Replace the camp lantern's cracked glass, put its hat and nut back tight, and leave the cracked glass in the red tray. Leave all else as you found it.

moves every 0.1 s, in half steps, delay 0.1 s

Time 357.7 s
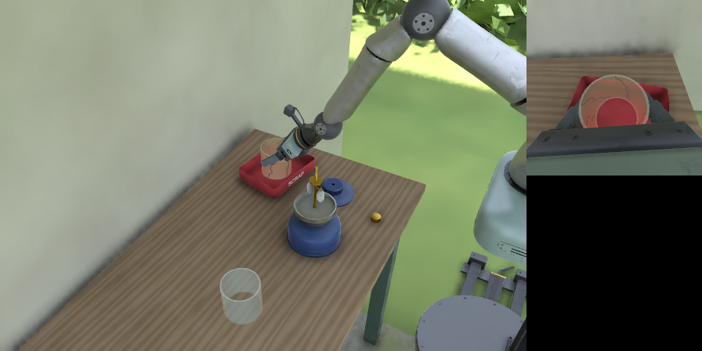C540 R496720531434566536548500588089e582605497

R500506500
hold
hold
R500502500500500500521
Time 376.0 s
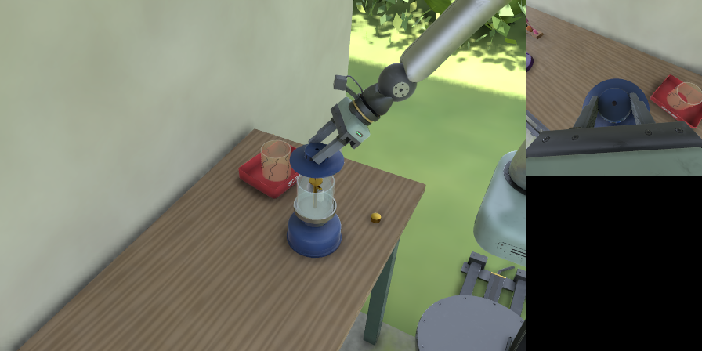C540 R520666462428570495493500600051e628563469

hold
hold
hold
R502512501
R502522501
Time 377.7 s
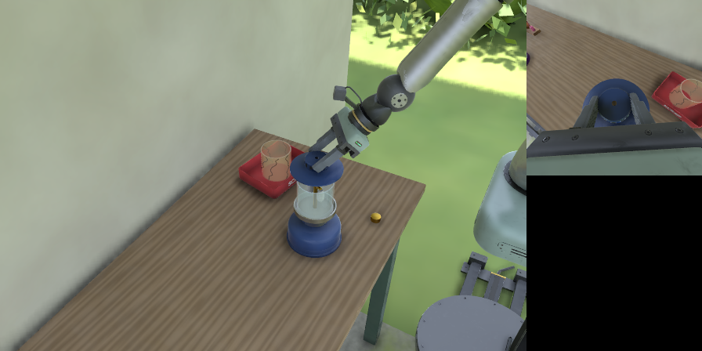C540 R520673462428570495493500600051e623564470

R500530500
R502530501
R502524501
R501514498
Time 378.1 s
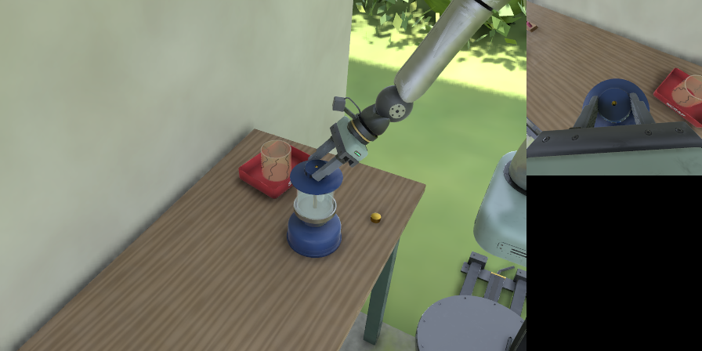C540 R520679462428570495493500600051e618567471

R501506498
hold
hold
R500500500500500500532
hold
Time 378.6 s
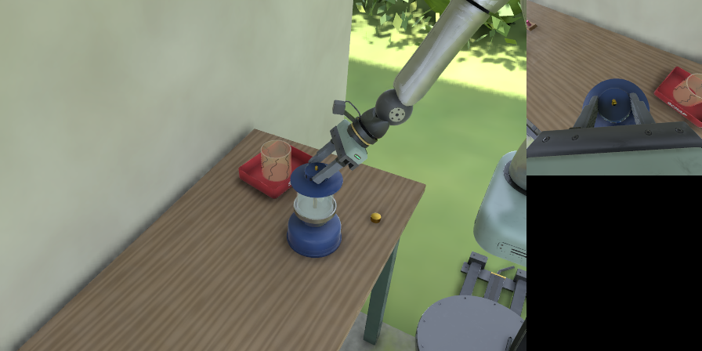C540 R520681462428570495493500600051e616567471

hold
hold
R502498501
R506488501
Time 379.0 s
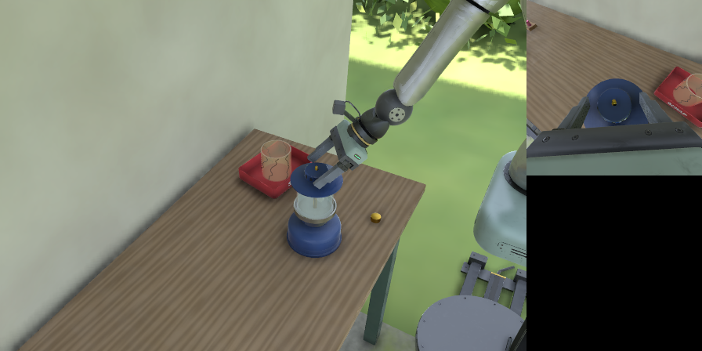C540 R520681462428570495493500600083e616567471

R514476502
R525462503
R535456505502498496463
R544484509503496488500
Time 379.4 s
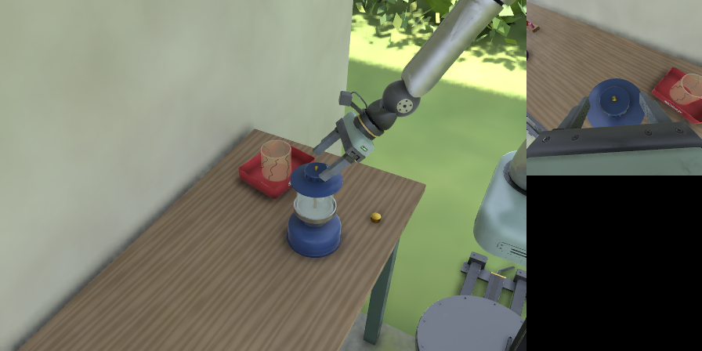C540 R525674463429570495493500600083e623565471

R547522512505494480500
R547554517508492473500
R552570517509490469500
R550574516511488470500
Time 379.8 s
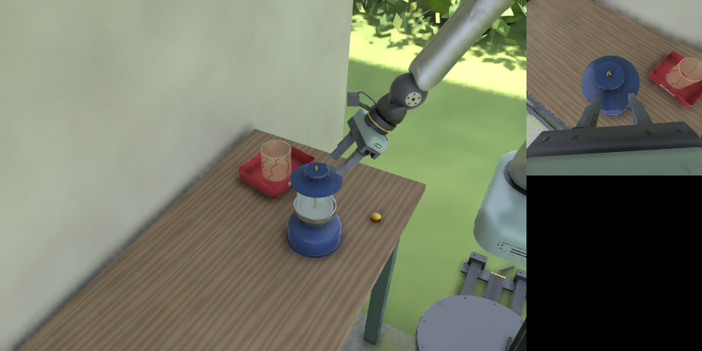C540 R535680466441581495488497599046e628563472

R547572517510486472500
R545568516510482472500
R545564518508482473500
R544560515509480475500
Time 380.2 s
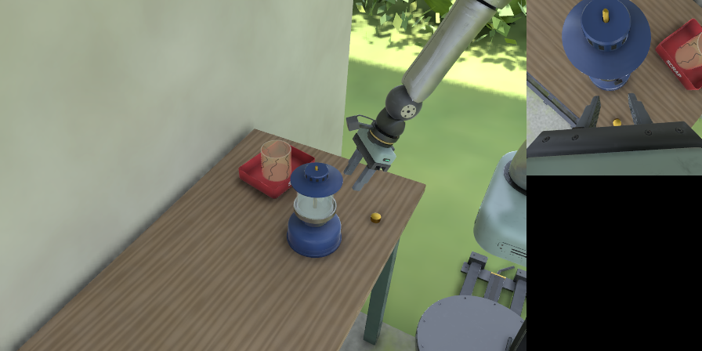C540 R546696469461592496475493597046e620566474

R542558514509478475500
R538554513508476477500
R535552514507474479500
R536550512507474479500
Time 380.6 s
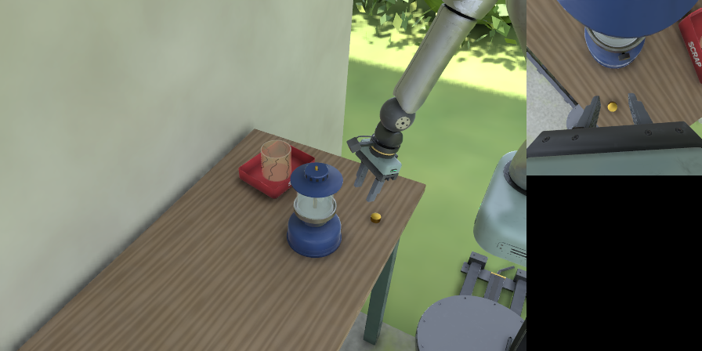C540 R555709472478598496457494590046e611571477

R534548511507474479500
R534546511507474479500
R532542512506476481500
R522530510504482486500
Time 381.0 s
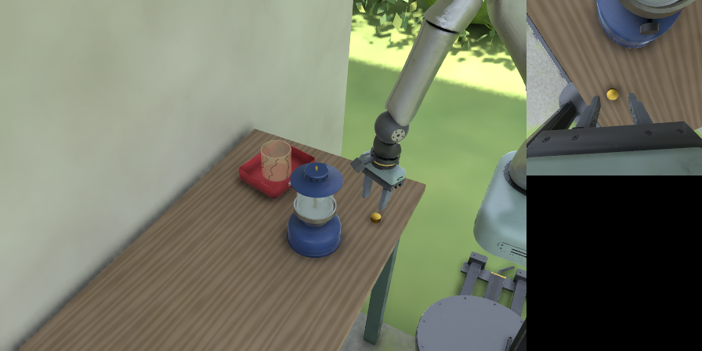C540 R563719475495600499439498579046e602577480

R513518506501490492500
R506508501502496496500
hold
R500500500500500500500
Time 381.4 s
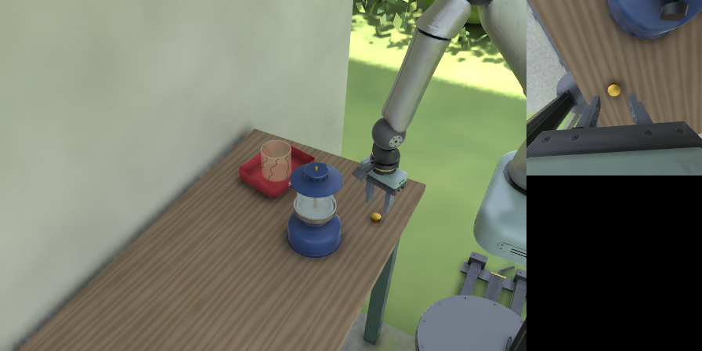C540 R565723475500600500434500575046e598580480

hold
hold
R500520500
R500540500
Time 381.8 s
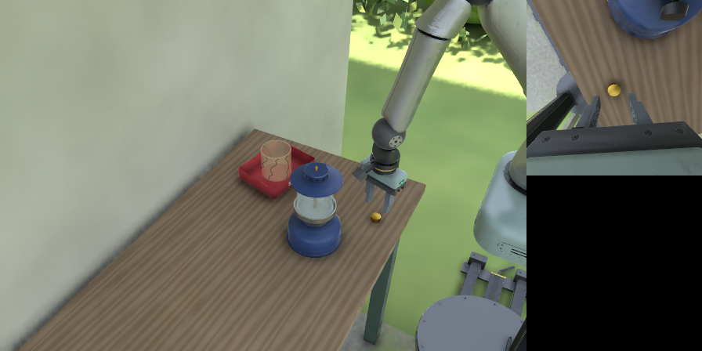C540 R565723476500600500434500575046e598580480

R500550500
R500546500
R500534500
R500520500
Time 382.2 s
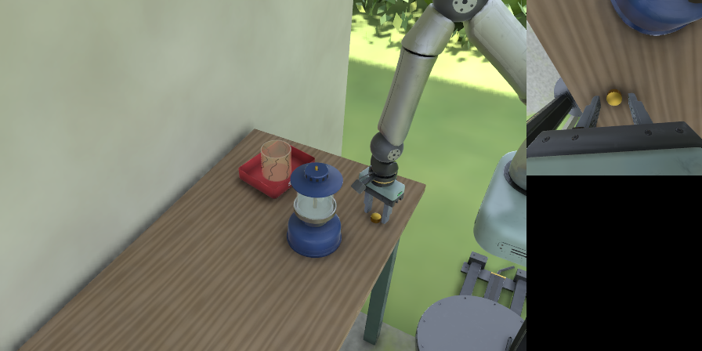C540 R565734476500600500434500575046e590587479

R500508500
hold
R500500500
R500500500500500500468
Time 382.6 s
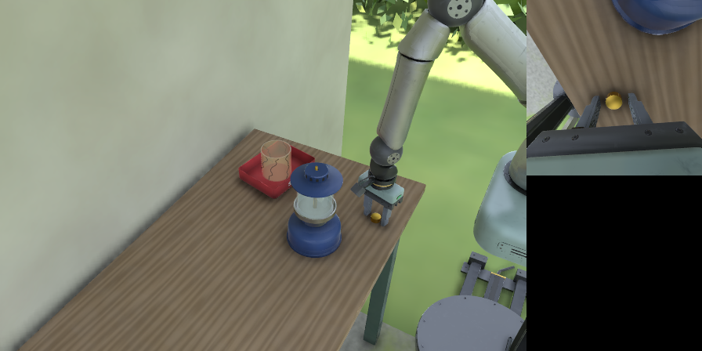C540 R565735476500600500434500575046e588589479

hold
hold
hold
R500490500
